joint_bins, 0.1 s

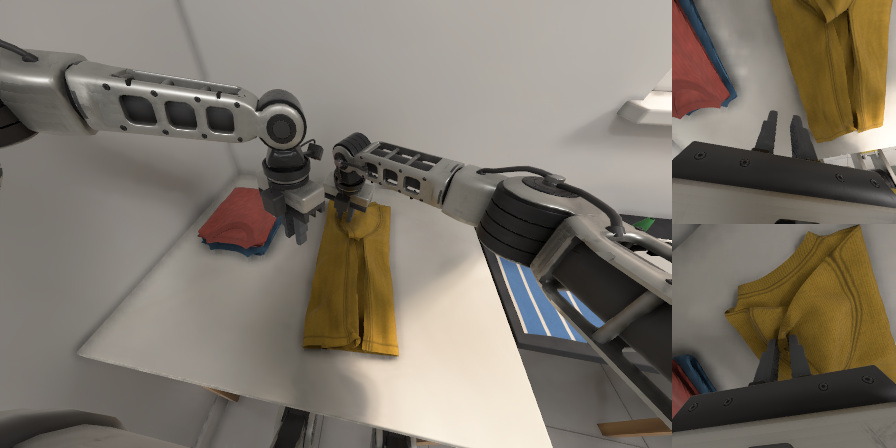R joints 80 -6 -89 48 -106 74 -110, 565 64 29, 21 7 -98, -24 -96 -12, 15. L joints 107 38 -108 111 102 -81 39, 397 139 122, -4 2 -100, -49 -87 0, 20. Torso joints 302. Base. Camera 121 14 438, 70 12 -70, 17 -99 0

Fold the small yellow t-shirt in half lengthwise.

128 128 128 128 128 127 128 36 128 128 128 128 128 128 128 45 128 128 128 128
